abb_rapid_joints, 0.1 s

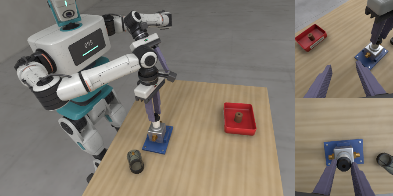R joints 98 21 -89 77 -83 95 -124, 527 -97 146, 0 1 -100, 0 -100 -1, 36. L joints 83 39 -64 131 -117 93 63, 463 78 219, 60 -24 -77, -37 -93 0, 58. Torso joints 360. Base. Camera 875 -568 713, -48 61 -63, 84 53 -13
T_ROB_R: MoveAbsJ [98.0,21.3,-89.3,76.9,-83.4,94.8,-124.0], vmax, fine, tool0;
T_ROB_R: g_MoveTo 35.5;
T_ROB_L: MoveAbsJ [83.2,38.9,-64.1,130.7,-117.0,93.3,62.9], vmax, fine, tool0;
T_ROB_L: g_MoveTo 58.4;
Set_torso [359.9];
Set_base [0.0,0.0,0.0];

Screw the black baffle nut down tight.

T_ROB_R: MoveAbsJ [97.6,20.9,-88.6,76.7,-84.2,95.6,-144.3], vmax, fine, tool0;
T_ROB_R: g_MoveTo 13.5;
Set_base [-0.1,0.0,0.0];
